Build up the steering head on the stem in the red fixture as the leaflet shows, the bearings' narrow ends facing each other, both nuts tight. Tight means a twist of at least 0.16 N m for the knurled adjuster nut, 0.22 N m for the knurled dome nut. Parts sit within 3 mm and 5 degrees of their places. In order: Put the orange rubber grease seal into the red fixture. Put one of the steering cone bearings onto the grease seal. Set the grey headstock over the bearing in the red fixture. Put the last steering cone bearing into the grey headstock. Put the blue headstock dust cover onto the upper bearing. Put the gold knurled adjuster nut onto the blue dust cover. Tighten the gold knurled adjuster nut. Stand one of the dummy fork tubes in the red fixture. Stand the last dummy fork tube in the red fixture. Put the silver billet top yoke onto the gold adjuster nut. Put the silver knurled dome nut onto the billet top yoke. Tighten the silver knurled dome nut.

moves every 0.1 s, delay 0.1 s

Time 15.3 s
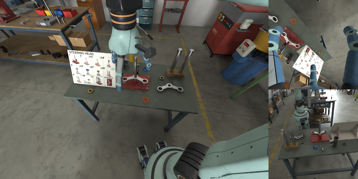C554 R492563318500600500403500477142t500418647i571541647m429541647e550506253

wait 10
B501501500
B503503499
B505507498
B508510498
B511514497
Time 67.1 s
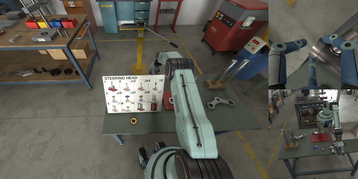C553 R547674437492591540518540410042t500482641i532512646m468512646e549577335

Rt500485507i496502501m504502501
Rt500481508i495504501m505504501
Ri494505501m506505501
Rt500495501i492503499m508503499
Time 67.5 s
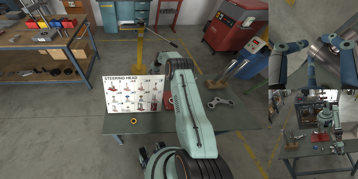C554 R547674437492591540518541410048t500474646i533511647m467512647e549577335

Ri490504499m510503499
R501500499i489504499m511503499
R501495498i488504498m512503498
R501490496i487504498m514503498
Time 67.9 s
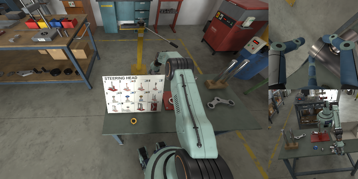C554 R547673437492591540518541410052t500469647i532515648m467515648e549576334

R501488495i486503497m515503497
R501489496i486502496m515501496
R501493498i487499496m514500496
Ri490498497m511498497
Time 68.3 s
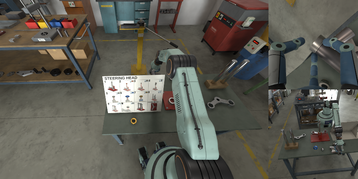C553 R547669436492591540518541411046t500469647i524520646m475519647e549572334

hold
Ri494499498m508498497
Rt500494500i500502499m502501498
Rt500485500i511507500m492506499
Rt500486500i514508500m488507499
Ri516505501m486506500
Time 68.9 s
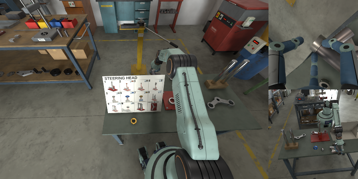C554 R547669435492591540518540410056t500460647i527522645m473521645e549572333

Ri510500501m490502501
Rm494499501
hold
Ri501499500
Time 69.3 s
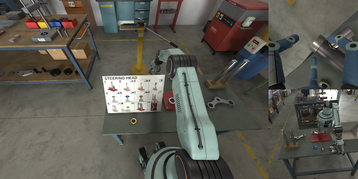C554 R547669435492591540518541410075t500454647i539524646m462524646e549572333

hold
R500499500
hold
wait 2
R499504502
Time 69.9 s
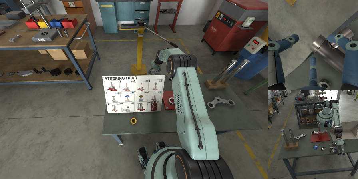C554 R547669435492591540518541410076t500454647i540523646m461523646e549572333

R498508505499500500500
R498511507
R498511507499501500500
R499511506
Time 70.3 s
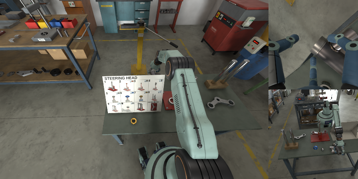C554 R546672437492592539518540410076t500454647i540523646m461523646e549576334

R499509505
R499505503
hold
R500500500
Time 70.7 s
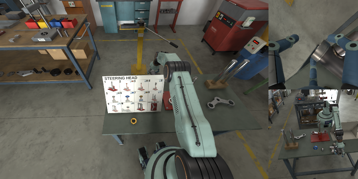C554 R546675439492592538517539409076t500454647i540523646m461523646e548582336

Rt500505500i496498500m504498500
hold
Rt500505500i496498500m504498500
Rt500505500i496498500m504498500
Rt500505500i496497500m504497500
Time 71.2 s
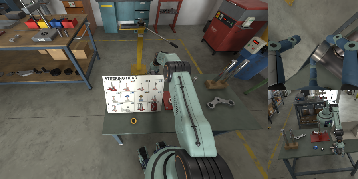C554 R546675439492592538517539410068t500459647i537521647m464521646e548582336

Rt500505500i496497500
Rt500505500i501500500m504498500
Rt500505500i501501500m500501500
Rt500505500m499501500
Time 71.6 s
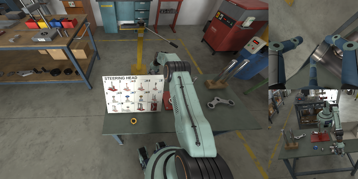C554 R546675439492592538517539410059t500466647i535520647m467519647e548582336

Rt500505500
Rt500505500
Rt500505500
Rt500505500
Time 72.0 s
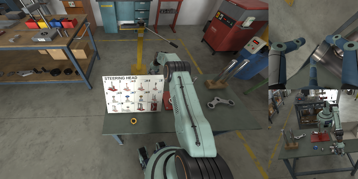C554 R546675439492592538517539410057t500471647i536520647m466520647e548582336

Rt500505500
Rt500505500
Rt500505500
Rt500505500
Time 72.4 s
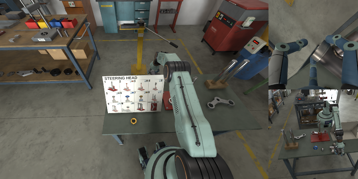C554 R546675439492592538517539410053t500477647i536520647m466520647e548582336

Rt500505500
Rt500505500
Rt500505500
Rt500505500
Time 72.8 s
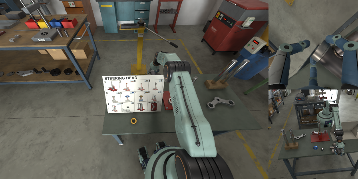C554 R546675439492592538517539410049t500483647i536520647m466520647e548582336

Rt500505500
Rt500505500
Rt500505500
Rt500505500
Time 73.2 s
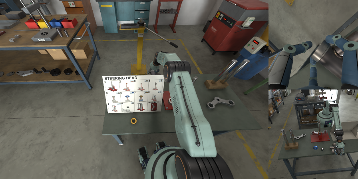C554 R546675439492592538517539410045t500490647i536520647m466520647e548582336

Rt500502500i499499500m501499500
Rt500508495i487493497m512493497
Rt500502500i496498500m504498500
Rt500503499i495498499m504498499
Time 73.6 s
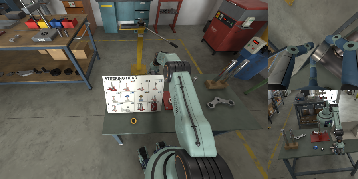C554 R546675439492592538517539410037t500497645i534519646m468518646e548582336

Rt500511493i479489493m520489493
Rt500523482i464480482m535480482
Rt500525479i459477475m541477475
Rt500516486i459481476m540482477
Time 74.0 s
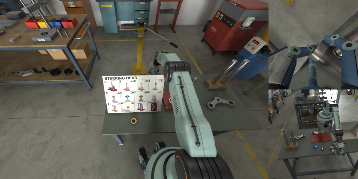C554 R546676439492592538517539410035t500506639i533515646m469513645e548582336

Rt500510493i460484477m540487478
Rt500501502i477492488m524495488
Rt500496508i485494494m515496494
Rt500472521i511509512m489510512
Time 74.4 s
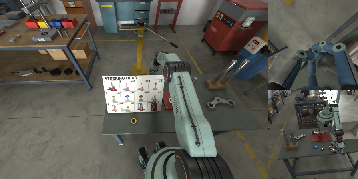C553 R546675439492592538517539410007t500523626i506501635m494499635e548582336

Ri509508511m491510511
Rt500477515i507507508m494509508
R500498500t500477507i502505503m497505503
R500493500t500472503i511508501m488508501
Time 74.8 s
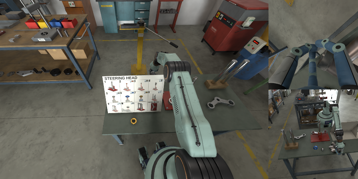C554 R546675439492592538517539410006t500499645i514507646m486507646e548582336

R500488500t500464501i522513500m478513500
R500486500t500465500i530517500m470518500
R500486500t500473499
R500486500t500485499
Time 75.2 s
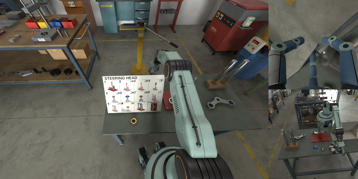C554 R546671439492592538517539410059t500462648i532518647m468518647e548579335

R501486499500497498500
R501486495498490494500
R502486491497482490500
R503488487495474487500
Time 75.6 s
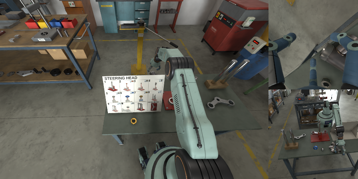C554 R546665438494593537525537411089t500447647i545526647m454526647e548575334

R504491483494469485500
R504492483493467484500
R503495484492467485500
R503496484492467486500
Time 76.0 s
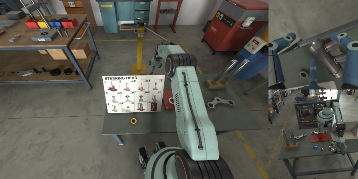C553 R548661431500596528567521429090t500447647i546526647m454527647e547570333

R503497484491466487500
R503497484490467488500
R504498483489466489500
R505498482489466490500
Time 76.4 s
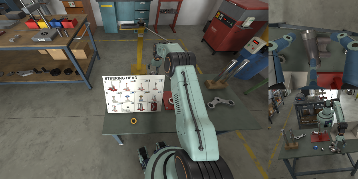C553 R549659424508598517595498470090t500447647i546526647m454527647e545568332

R505499481489469491500
R504500482490474493500
R503500485493481496500
R502501488496491498500
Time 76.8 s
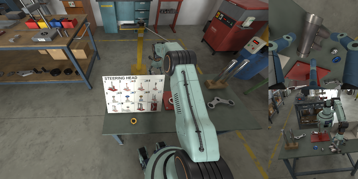C553 R551659416515599507597484517090t500447647i546526647m454527647e544565331

R501502492498497499500
R501502496
hold
hold
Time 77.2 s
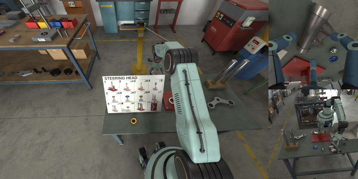C554 R552659412517598505595483526090t500447647i546526647m454527647e544563330

hold
B506499500
B517496500
B526494500
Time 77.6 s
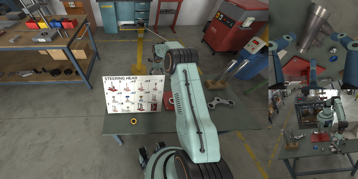C553 R552659413517598505595483526090t500447647i546526647m454527647e544563330

B525494500
B515497500
hold
hold
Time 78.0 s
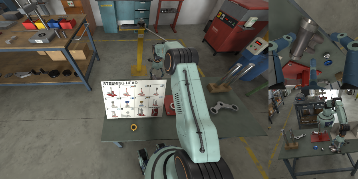C554 R552660412517599504595483526090t500447647i546526647m454527647e544563328

hold
R500501502
hold
hold
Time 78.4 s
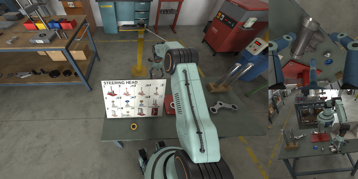C554 R552659412517598504595483526090t500447647i546526647m454527647e544563329

hold
hold
R499510501500497500500t500504500i497498500m504498500
R498518501500495500500t500508499i489494499m511494499
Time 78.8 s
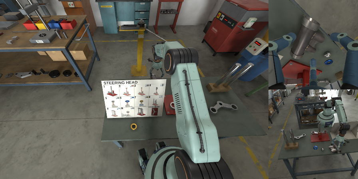C553 R552661413517598505595483528089t500448647i545526647m454526647e544564330

R498520500t500503500i497499500m503498500
R499517500500499500500t500513498i485491497m515491497
R500514500t500498500i503502500m497502500
R500512500
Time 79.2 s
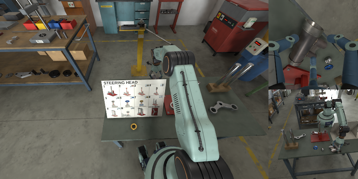C554 R552668413517598505594483531067t500457646i535520646m465520645e543567331

R500511500
R500511500
R500510500
R500509500
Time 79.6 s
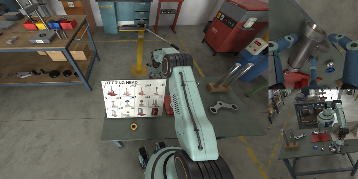C554 R552673413517598505594483531081t500451646i542524647m458524646e543570332

hold
R500502499
hold
R500500500
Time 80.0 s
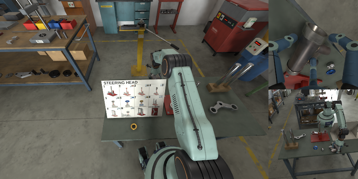C554 R552675412517598505594483530081t500451646i542524647m458524646e543571333

Rt500505500i496497500m504497500
R500500500500499500500
Rt500505500i496498500m504497500
Rt500505500i496498500m504498500
Rt500500501i496498500m504498500
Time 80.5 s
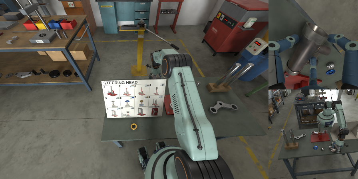C554 R551674412517598505593483531073t500456646i539522647m462522646e543571333

Rt500499500i496497500m504498500
Ri496497500m504498500
Ri496497500m504498501
R500500500i496497500m504498500
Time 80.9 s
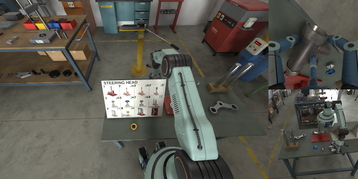C554 R552674412517598505593483531067t500455647i535521647m466519646e543571333

Ri496497500m504498500
R500500500i496497500m505497500
Ri495496500
Rm500499500
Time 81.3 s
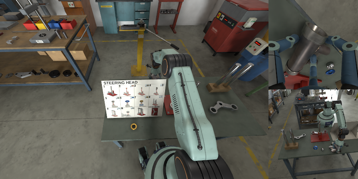C554 R552674413517598505593483531063t500454647i532520647m470518647e543571333

Ri495496500m499500500
Ri495495499
Ri495495499
Ri494495499
hold
Ri495495499
Ri495494499
Ri495494499
Ri499496499m501499500
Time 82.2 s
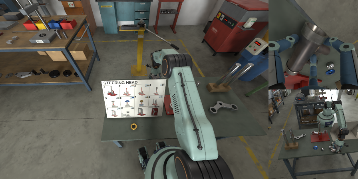C554 R552674413517598505593483531059t500454647i526518648m470518647e543571333

Rt500514498i484488493m517490494
Rt500528492i469479481m532481483
Rt500537486i461474470m539477473
Rt500537486i472477477m528478478
Ri474477478
